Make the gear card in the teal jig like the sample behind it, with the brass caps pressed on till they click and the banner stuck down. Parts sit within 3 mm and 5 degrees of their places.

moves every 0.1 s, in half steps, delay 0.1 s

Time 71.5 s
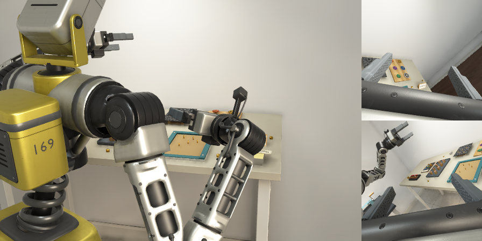C520 R500579482451507587583535544110e490626399 L450548583584507554552460424110e338574550

hold
B504500504
B514500514
B527501527
B540501540
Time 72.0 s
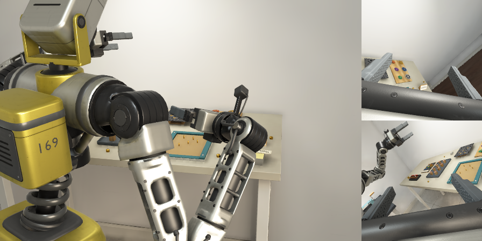C520 R502579486449507585581535546110e493626402 L448547586582507556554460426110e338574551

L500502504 B551502550
L499502503 B558503557
R500500504 B561504561
B561504561
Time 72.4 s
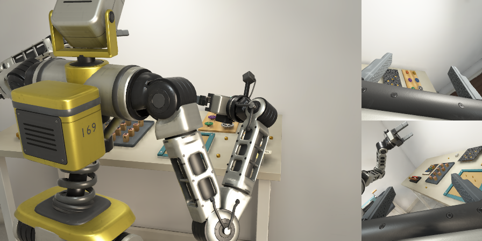C520 R509579517436507576573535558110e511626430 L440548608573507568565460435110e336574554

B558503558
B551502552
B541502542
B530501530
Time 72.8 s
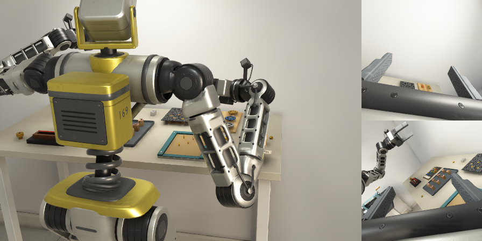C520 R510579552424507564562535570110e528626467 L427548629560507580575460447110e334574559

R500500496 B517500517
L501498497 B505500509
L502498496 B499500514
L499498498 B498500530
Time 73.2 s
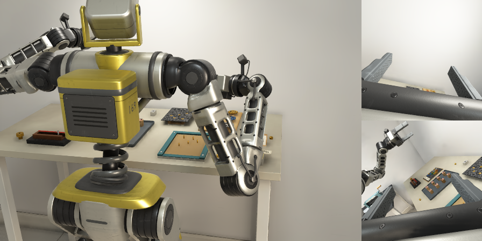C520 R509579561420507560558535573110e532626480 L422548633556507583578460451110e332574560

L498500501 B499500547
R498500501 B500500559
L497500499 B501500565
B501500565
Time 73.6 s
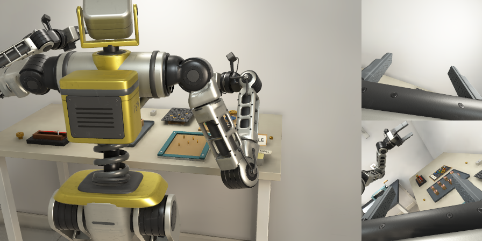C520 R499579568412507548547535581110e533626490 L402548627543507590584460463110e326574544

B501500559
B500500549
L502500499 B500500535
B500500517
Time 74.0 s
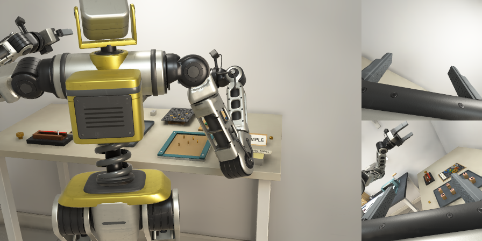C520 R487579576406507532533535588110e534626506 L381548618527507596589460478110e320574521

L503500501
R503500501
L501500502
hold
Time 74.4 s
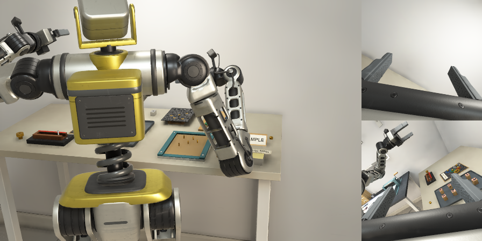C520 R486579577405507531532535588110e534626509 L380548617526507596589460479110e319574518

hold
R500500504501498497486 L498508501497500502460
R500502512498496492500 L497518502493498504460
R500506528497494483500 L492542507484496509460
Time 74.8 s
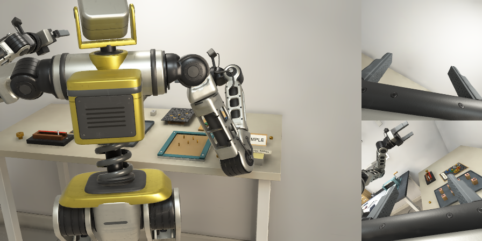C520 R486579577405508530531535589096e534626509 L380549617525509596590461480096e319574518

R500506544496490474500 L489564509476496514460
R503508552496486470500 L485576511471496517500
R503508556497486467500 L485580511469496518500
R503508556496486465500 L485582511468494516500
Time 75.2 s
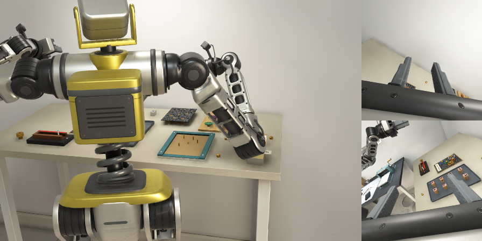C520 R486581587406527521530531590096e546619524 L377563619520529594594468490040e319571518

R503508556496486465500 L486582508468494516500
R506508557499486466500 L486582508467494515500
R507508559500486465500e506444585 L483582507467494515500
R506506557500486465500e491448584 L483580507466494513500
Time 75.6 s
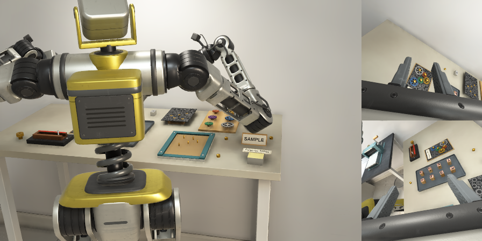C520 R486583600415552511527525593096e554605543 L374581621512553584597477501040e321576525

R506506557500486465500e485448578 L483580507466494513500
R506512557500486465500e491440568 L485580506468494512500
R506522557500486465500e496434556 L485580506467494510500
R507540559501486467500e491446545 L485578506467494510500
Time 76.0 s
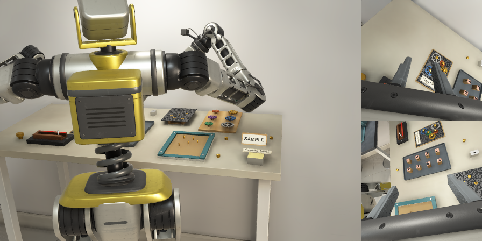C520 R487585612431572502522519596096e552593560 L371598623503573568599488509040e324582532

R508558560503486466500e487456538 L484576505466494509500
R508570560503486466500e476470537 L486574504466494509500
R509572559503486466500 L488568503469496507500
R508572558505486465500 L492548502480496505500
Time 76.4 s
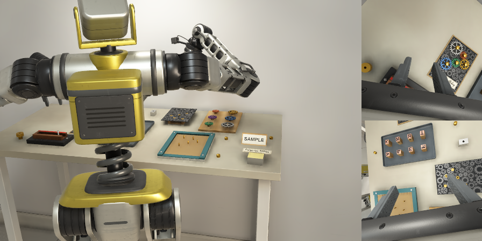C520 R489598625452588497515512598096e548583570 L367615624495588547599497515040e329587540

R507572559506486466500 L496526500488498503500
R508572560506486466500 L498510501
R509572562508486465500
R508570560508486465500
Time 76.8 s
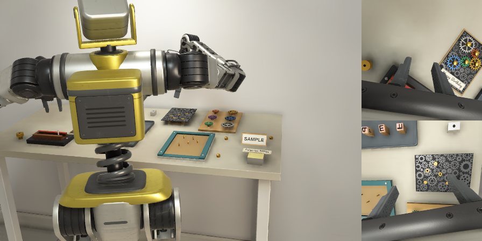C520 R491614638476597496506506600096e538580578 L366620624493591540599500516040e332588544

R506570557507486468500
R504566546506490475500
R503560533504492484500
R500542516504496491500
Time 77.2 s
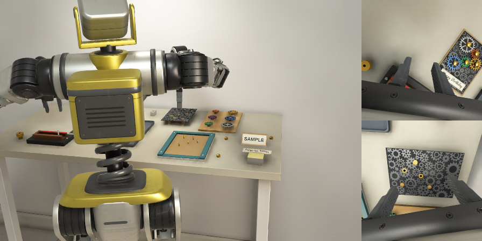C520 R493628649498600499498501600096e525579584 L366620624493591540599500516040e332588544

R499522505
R498510501
hold
hold
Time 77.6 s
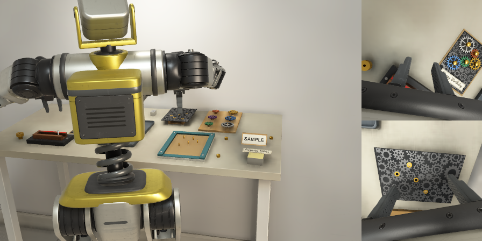C520 R493633651500600500497500600096e522580585 L367620624493591540599500516040e332588544

hold
R501500497
R500502496
R500510493
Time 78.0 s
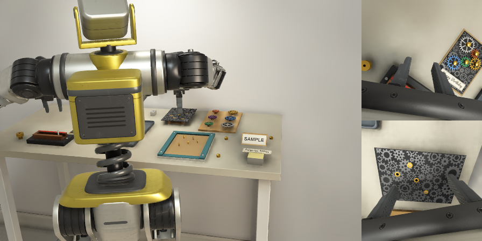C520 R493633650500600500497500600096e522580585 L366620624493591540599500516040e332588544

R499518491
R499524494
R499524498
R500518500
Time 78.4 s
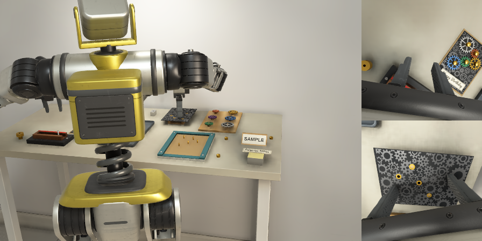C520 R493637649500600500497500600096e523582584 L366620624493591540599500516040e332588544

R500510500500502500500
R500510500500512500500 L500500500
R500510500500526500500
R500510500500554500500
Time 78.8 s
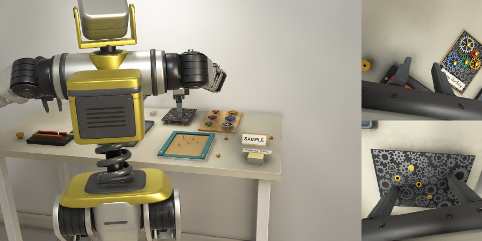C520 R493638649500600500503500600096e523583584 L366620624493591540599500516040e332588543

R500510500500580500500
R502510499500594500500
R502510499500598500500e495518496
R502510499500598500500
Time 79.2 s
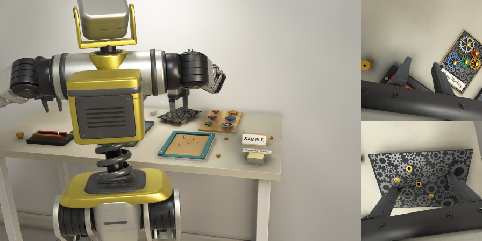C520 R493638649500600500557500582096e522583584 L366620624493591540599500516040e332588543

R499510498500598500500
R501510497500598500500
R500510500498598501500
R500510500498598501500
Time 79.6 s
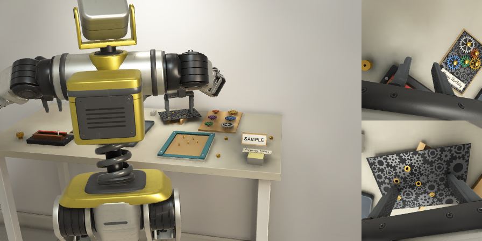C520 R493638649500600501597500524096e521586583 L366620624493591540599500516040e332588543

R501510497498598501500
R500510496498598501500
R498510497498598501500e488516495
R499510498498598501500e486516496
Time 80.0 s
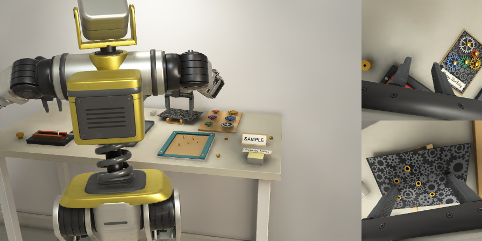C520 R493638649500600500589500454096e520587583 L366620624493591540599500516040e332588544

R502510499498598501500e491514496
R501510497500598500500e493516495
R499510498500598500500
R499510498498596501500
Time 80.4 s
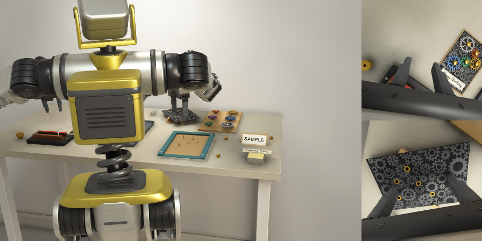C520 R493638649500600500536500407096e518590582 L366620624493591540599500516040e332588543

R499510498499590503500
R502510499500568500500e503504498
R500508500500542500500e504498500
R501500497500520500500
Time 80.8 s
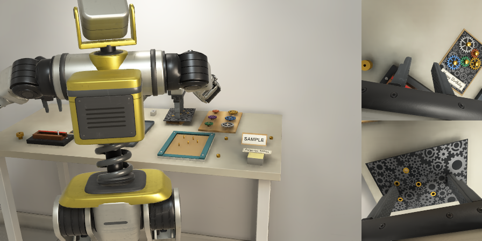C520 R493638649500600500481500402096e517591582 L366620624493591540599500516040e332588543

R499486491
R502460471500502500500e535502489
R504440447e564494483
R506448420e585492471
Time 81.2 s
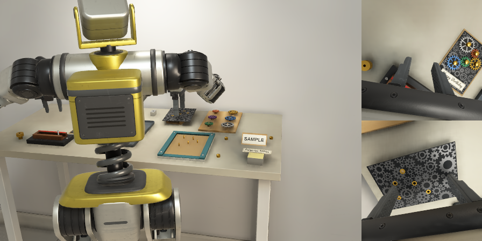C520 R493632645500600500475500403096e521591581 L366620624494591540599500516040e332588543

R508466407e587492463
R505484425e563492470
R501496455e536494481
R501500481e515496494
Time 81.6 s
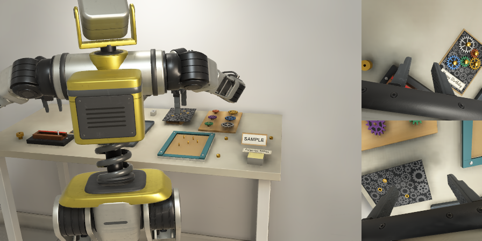C520 R494626629500600501475501403096e537589575 L366620624494591540599500516040e332588543

hold
R500500500
hold
B500500499
B500500490
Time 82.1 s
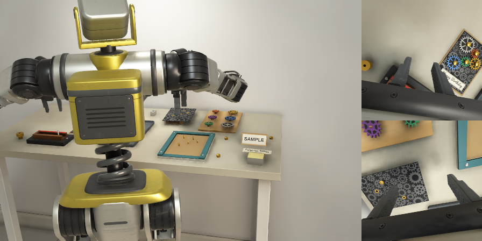C520 R494626627500600500475500403096e539589574 L366620624493591540599500516040e332588543

B500500475
R502500499 L503500501 B500500458
R503500498 B500500445
L503500501 B500500437
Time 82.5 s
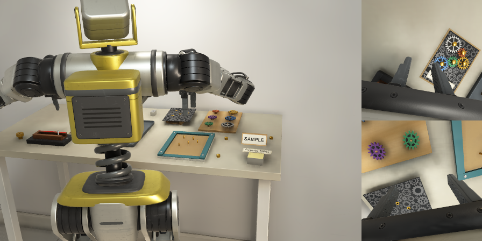C520 R506626622500600500466500406096e544589567 L378620631497591541600500507040e335588552

B500500436
R500500500 B500500440
B500500450
L498500501 B500500465
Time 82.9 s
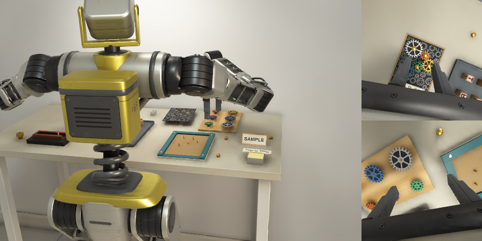C520 R528626609500600500449500414096e555589548 L404620642505591540599500489040e347588572

R498500501 B500500483
L497500499
R497500502 L497500499
L497500499
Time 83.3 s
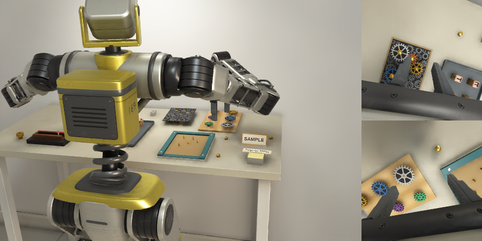C520 R533626606500600500445500416096e558589540 L410620644507591540599500484040e352588579

hold
hold
R499500503500496500460 L500500500
R497500506499492498460
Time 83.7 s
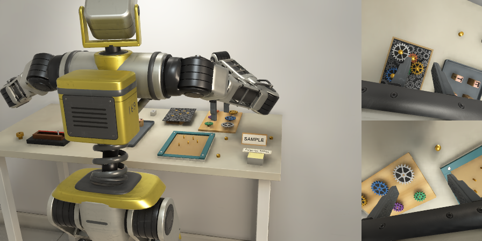C520 R532626606500600500446500416096e558589541 L410620644507591540599500484040e352588578

R494500513498482497460
R490500518498472497460e492482521
R488500523498466497460e493474523
R489500525499464494481e489478525
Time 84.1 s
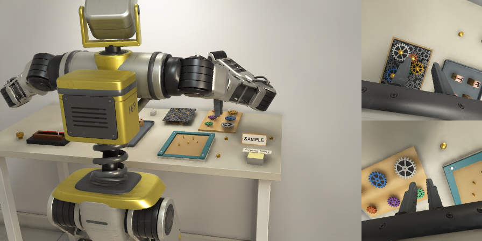C520 R531626609502600499460500408007e556587544 L410620644507591540599500484040e352588578

R487500526499464494500
R487500526499464494500
R487498526500464496500
R487500526500464496500
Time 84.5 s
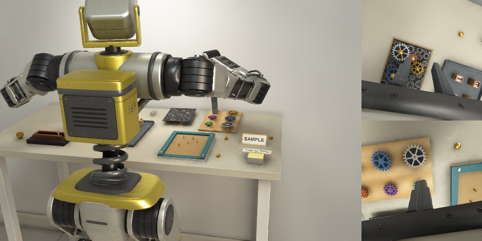C520 R528626614507600499487500401000e553583549 L410620644507591540599500484040e352588578

R488500528501464495500
R487500526500464493500
R487500526500464493500
R488500528501464495500 L500500500500500500460
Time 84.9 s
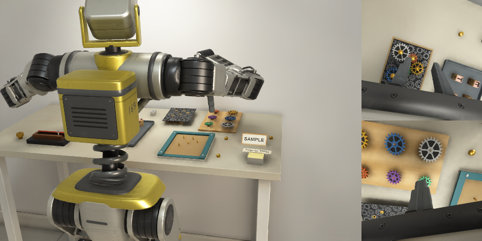C520 R525626620512599501514500401000e549581554 L410620644507591540599500484040e352588578

R488500528501464495500 L507500500
R486498527501462495500 L518500503
R486500527504462495500 L543500507498502501500
R488500528504464495500 L567500512496504500500
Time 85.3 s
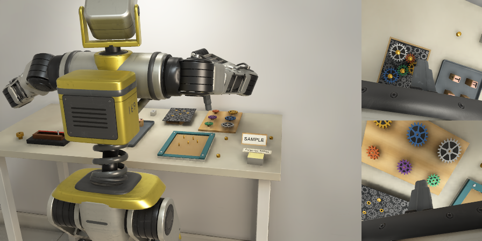C520 R522626626515599506541499409000e545579557 L413620644507591540599500484000e353589579

R489500529504464495500 L585500515496504500500
R487500529504464495500 L592500515496504500500
R486500527504464495500 L595500516494504501500
R486500527504464495500 L597500515494504501500
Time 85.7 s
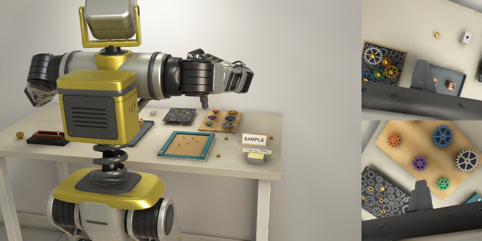C520 R519626632515598513565500424000e542577560 L432620648508593536598500481000e368591588

R484500528502464496500 L597500515497504502500
R484498528503464498500 L595502516498504501500
R487498529505464497500 L595504516496504500500
R487500529507464496500 L594510514496504500500
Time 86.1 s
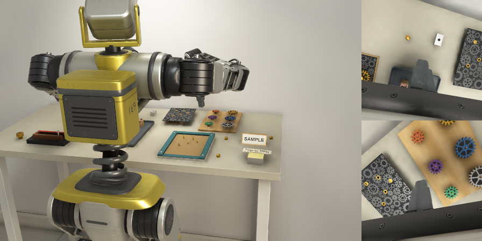C520 R516626638513597520583500444000e539576562 L452621651507594532598500478000e388589595

R486506527505464497500 L592526515496504500500
R485512525506464499500 L585544515496504500500
R487526521504472500500 L564552511
R492538514502480499500 L541548506500502500500
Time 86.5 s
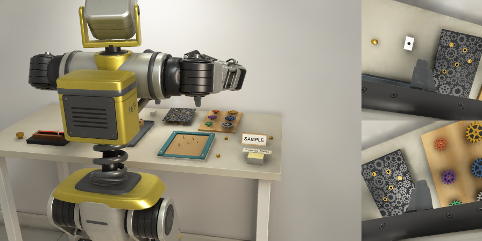C520 R513627644509596527595500468000e537576563 L472627655507596528597500475000e409586596

R495534507502490499500 L518536503
R498522504 L505520501
hold
hold
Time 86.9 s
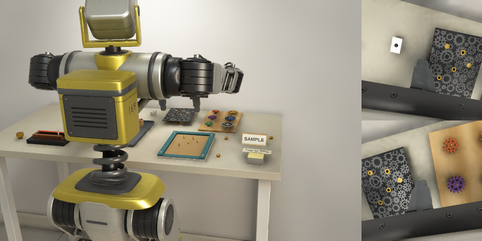C520 R512634646508596528597500474000e535578563 L476634655507596528597500475000e415586595

hold
hold
R501502502500498500500 L499502498500498500500
R499504503500494500500 L500504496500496500500
R498512504500494500500 L500512496500494500500
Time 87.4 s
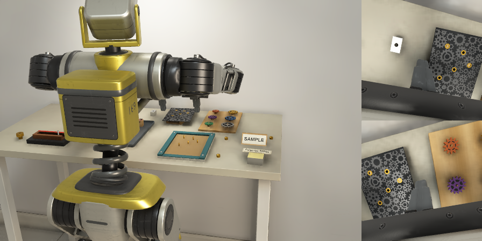C520 R512634646507596528597500475000e534579563 L475634655507596528597500476000e415587595

R498520504500496500500 L501520497
R499520503500496500500 L501522497500498500500
R499514503 L502516499
R494508501 L506508499
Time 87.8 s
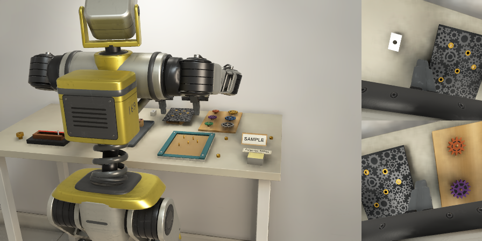C520 R512638647506596529598500479000e533580563 L475638654506596529598500478000e415588594

R489504502 L508502498
R491500501 L508498498
R494500501 L508498498
R497500502 L506500499
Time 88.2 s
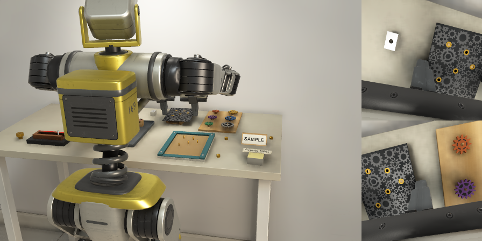C520 R510638647506596529598500479000e532580564 L477638654506596529598500478000e417588594

R494498501 L504498500
R494490501 L504490500
R495478499 L505478497
R496460489 L505460485
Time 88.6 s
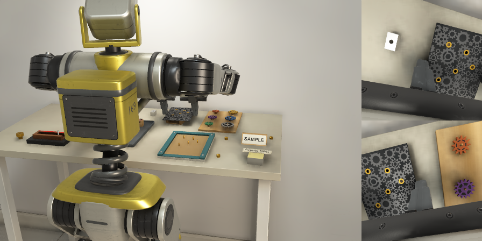C520 R510637647507596528598499479000e532580564 L477637654506596529598501478000e417588594

R498448476 L507448473
R499456452 L510458450
R501476430 L513476427
R502490416499500503500 L514492413
